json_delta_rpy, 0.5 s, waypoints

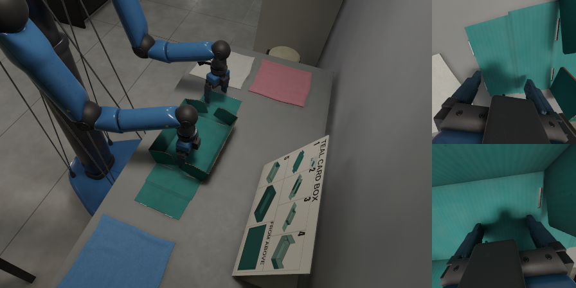R 468 -84 15, 1 0 -100, -1 -100 0, 93. L 464 248 39, -1 -3 -100, -43 -90 3, 94. Base. Camera 721 -658 934, -15 58 -80, 94 33 6

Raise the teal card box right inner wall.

{"right": {"position": {"x": -1.2, "y": -0.7, "z": -14.7}, "rotation": {"roll": 0.0, "pitch": 0.2, "yaw": -0.3}, "grip": 1.00}, "left": {"position": {"x": 25.7, "y": 9.1, "z": -20.2}, "rotation": {"roll": -0.9, "pitch": 1.1, "yaw": 20.6}, "grip": 0.99}}
